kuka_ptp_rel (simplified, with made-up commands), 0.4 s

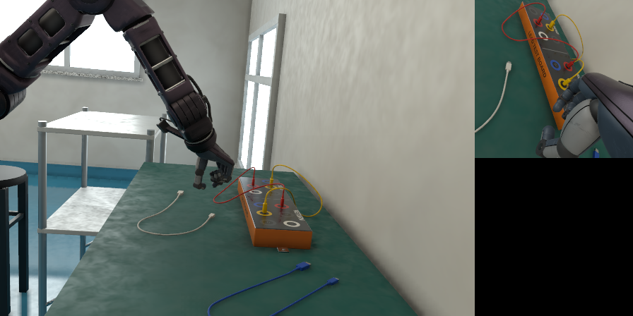R joints 18 140 -100 106 61 21 71, 93 -606 121, 2 3 -100, 70 -71 -1, 13, tips 14 20 90, 15 55 91, 6 37 62, -9 34 55, -18 33 50. Torso joints 586. Base. Camera -806 -610 376, 98 -5 -20, -4 -100 9

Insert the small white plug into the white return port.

PTP_REL {A1 14.23, A2 -1.22, A3 5.97, A4 4.07, A5 10.83, A6 -22.32, A7 0.33}
GRIP(12.0)
SET_thumb({thumb_x 0.0, thumb_y 1.3, thumb_z -0.3})
SET_index({index_x 0.0, index_y 2.1, index_z 0.1})
SET_middle({middle_x -1.0, middle_y 0.0, middle_z 0.3})
SET_ring({ring_x 0.3, ring_y -0.4, ring_z 0.9})
